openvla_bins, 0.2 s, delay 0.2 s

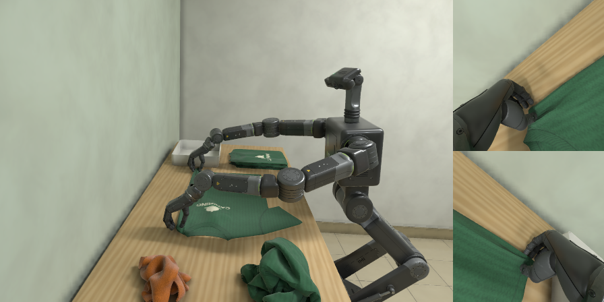R -168 103 1892, -5 96 29, -100 -6 3, 20, tips 15 29 124, 21 63 125, 4 64 125, -12 63 122, -28 65 109. L -189 281 1299, -5 96 28, 100 6 -3, 17, tips 16 -30 125, 21 -62 125, 4 -61 125, -12 -61 122, -27 -63 109. Base. Camera 678, 5 -96 -29

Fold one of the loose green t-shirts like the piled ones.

129 118 125 128 128 128 87 128 126 128 128 130 128 128 130 128 128 130 128 128 129 128 129 118 124 128 128 128 80 128 131 128 128 125 128 128 125 128 128 125 128 128 125 128 128 128 128
